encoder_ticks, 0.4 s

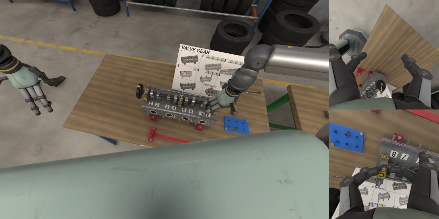R joints 87 69 -106 126 -76 -11 56, 377 -327 187, -1 0 -100, 1 100 0, 19, tips 0 -19 128, 23 83 143, 0 18 131, -23 84 142. L joints 124 65 -130 99 -80 12 -50, 490 452 315, 0 1 -100, 99 16 0, 83, tips 0 52 145, 23 -102 130, 0 -49 146, -23 -102 129. Torso joints 852. Base. Camera 116 -8 778, 44 -6 -90, -13 -99 0
3042,2838,846,3484,1185,1922,2687,19,0,-19,128,23,83,143,0,18,131,-23,84,142,3464,2789,574,3179,1133,2185,1476,83,0,52,145,23,-102,130,0,-49,146,-23,-102,129,852,0,0,2048

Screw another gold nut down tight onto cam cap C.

3068,2842,821,3489,1195,1928,2312,20,0,-19,129,23,102,130,0,19,131,-23,102,130,3465,2788,574,3179,1133,2185,1476,84,0,52,145,23,-102,130,0,-49,146,-23,-102,130,852,0,0,2048
